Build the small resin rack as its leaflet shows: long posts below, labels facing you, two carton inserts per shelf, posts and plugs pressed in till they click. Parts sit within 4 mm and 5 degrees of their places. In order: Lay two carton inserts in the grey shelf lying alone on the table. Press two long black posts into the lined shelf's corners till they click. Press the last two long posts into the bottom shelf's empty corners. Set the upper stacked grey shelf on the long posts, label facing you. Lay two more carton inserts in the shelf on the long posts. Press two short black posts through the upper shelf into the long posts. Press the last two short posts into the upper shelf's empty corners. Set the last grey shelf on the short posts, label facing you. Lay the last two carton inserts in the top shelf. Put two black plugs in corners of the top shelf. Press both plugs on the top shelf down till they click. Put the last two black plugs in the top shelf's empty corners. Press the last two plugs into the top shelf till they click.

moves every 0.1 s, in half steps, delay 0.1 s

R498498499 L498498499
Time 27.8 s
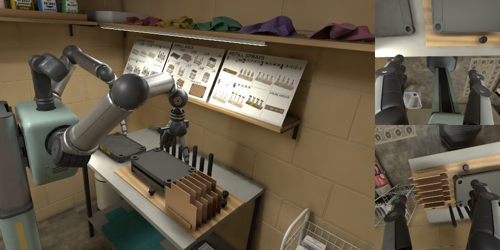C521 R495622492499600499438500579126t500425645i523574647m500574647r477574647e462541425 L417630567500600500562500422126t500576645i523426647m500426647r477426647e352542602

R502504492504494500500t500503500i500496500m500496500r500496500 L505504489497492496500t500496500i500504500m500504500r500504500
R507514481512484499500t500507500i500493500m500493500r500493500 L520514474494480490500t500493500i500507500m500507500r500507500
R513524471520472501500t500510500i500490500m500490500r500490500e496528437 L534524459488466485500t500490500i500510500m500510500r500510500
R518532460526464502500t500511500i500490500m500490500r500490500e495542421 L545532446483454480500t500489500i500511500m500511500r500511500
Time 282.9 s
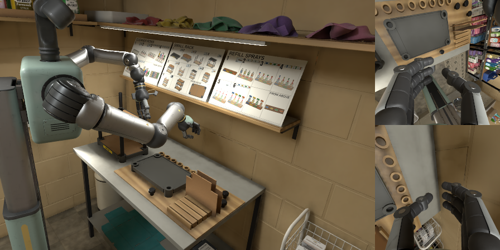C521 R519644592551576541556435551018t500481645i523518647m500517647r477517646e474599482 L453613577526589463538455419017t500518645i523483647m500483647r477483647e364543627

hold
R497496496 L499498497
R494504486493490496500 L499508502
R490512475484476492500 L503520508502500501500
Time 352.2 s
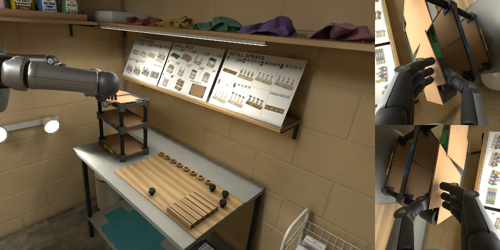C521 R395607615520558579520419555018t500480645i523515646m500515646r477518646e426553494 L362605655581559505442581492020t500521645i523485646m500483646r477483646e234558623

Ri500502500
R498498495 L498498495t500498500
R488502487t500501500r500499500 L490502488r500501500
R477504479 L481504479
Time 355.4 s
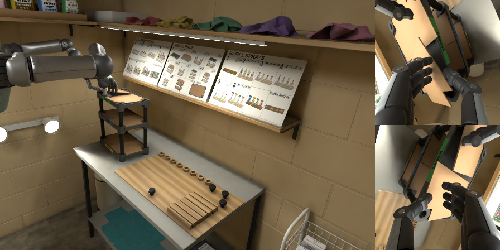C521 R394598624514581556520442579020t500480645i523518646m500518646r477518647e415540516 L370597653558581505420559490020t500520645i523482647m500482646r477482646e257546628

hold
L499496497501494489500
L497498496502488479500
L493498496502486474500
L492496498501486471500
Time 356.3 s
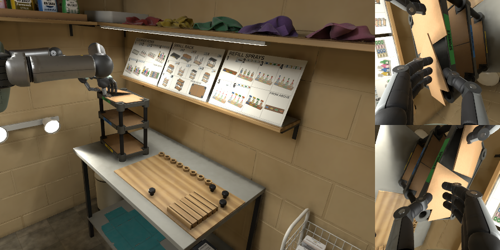C521 R394598624514581556520442579020t500480645i523518646m500518646r477518647e415539516 L368596654577562516441578480020t500520645i523482646m500482646r477482646e240555625

L493498496500486473500
L495498497501488476500
L496500498501492485500
L500498496501496494500
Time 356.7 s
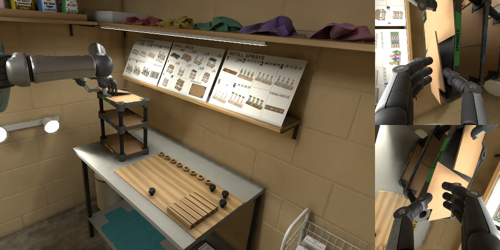C521 R394598624514581556520442579020t500480645i523518646m500518646r477518647e415540516 L368596654585547525459588475020t500520645i523482646m500482646r477482646e232560622

hold
hold
hold
hold
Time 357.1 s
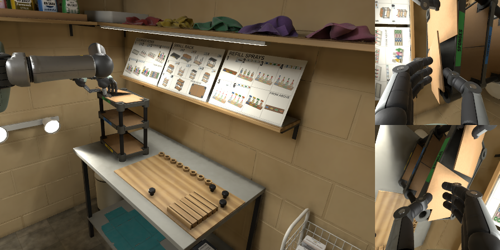C521 R394598624514581556520442579020t500480645i523518646m500518646r477518647e415540516 L368596654586544527462589474020t500520645i523482646m500482646r477482646e231561621

hold
L499498497t500496500i500503500m500503500r500503500
Lt500495500i500505500m500504500r500504500
Lt500495500r500504500
Lt500495500i500505500m500504500r500504500
Lt500495500i500505500m500504500r500504500
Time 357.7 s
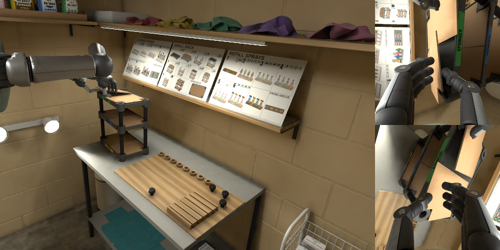C521 R394598624514581556520442579020t500480645i523518646m500518646r477518647e415540516 L367596654586544527462589474013t500516645i523485647m500485646r477485646e231561621

Lt500495500i500505500m500504500r500504500
Lt500495500i500505500m500504500r500504500
Lt500495500i500505500m500504500r500504500
Lt500495500i500505500m500504500r500504500
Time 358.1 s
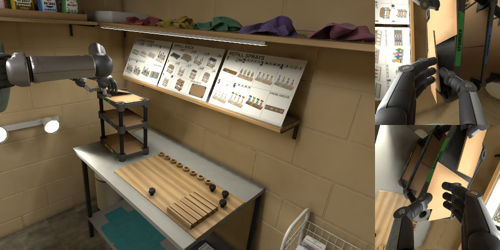C521 R394598624514581556520442579020t500480645i523518646m500518646r477518647e415540516 L367596654586544527462589474004t500511645i523491647m500489646r477489646e231561621

Lt500500499i500502500m500500501r500505500
Lt500498499m500501500r500501500
Lt500492496i500503498m500504498r500503498
Lt500485493i500506497m500507497r500504497
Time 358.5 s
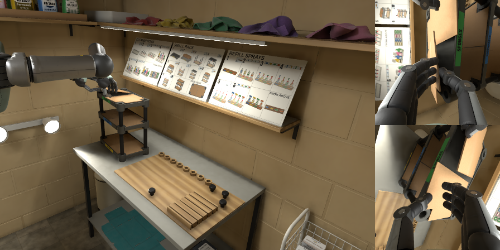C521 R394598624514581556520442579020t500480645i523518646m500518646r477518647e415540516 L368596654586544527462589474003t500511646i523493647m500490647r477492647e231561621

Lt500482491i500508496m500508496r500507496
hold
Lt500484492r500508497
hold
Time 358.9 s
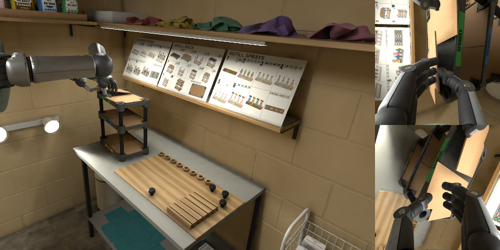C521 R394598624514581556520442579020t500480645i523518646m500518646r477518647e415540516 L368596654586544527462589475000t500508645i523494646m500492646r477492646e231561621

hold
R495498493 L487498503500510500500
R490498488 L475498510500520500500
R487498491 L470498514500522500500
R484498496 L474498512500522500500
